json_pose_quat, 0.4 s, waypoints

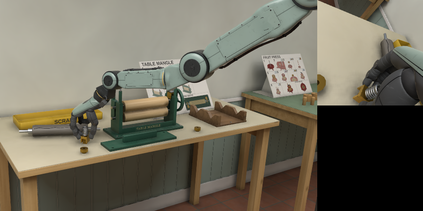R 806 -247 38, -3 -12 -99, 100 -7 -2, 28, tips 19 32 148, 31 79 150, 8 79 150, -14 48 80. Base. Camera 368 1101 558, 11 -96 -27, -99 -12 5
{"arm": {"position": [0.806, -0.247, 0.038], "rotation": [0.033, 0.731, 0.679, -0.049], "gripper": 0.028, "thumb": [0.019, 0.032, 0.148], "index": [0.031, 0.079, 0.150], "middle": [0.008, 0.079, 0.150], "ring": [-0.014, 0.048, 0.080]}, "base": [0.000, 0.000, 0.000]}

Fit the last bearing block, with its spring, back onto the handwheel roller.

{"arm": {"position": [0.806, -0.247, 0.037], "rotation": [0.035, 0.732, 0.679, -0.049], "gripper": 0.008, "thumb": [0.019, 0.036, 0.148], "index": [0.031, 0.074, 0.150], "middle": [0.008, 0.075, 0.150], "ring": [-0.014, 0.048, 0.079]}}
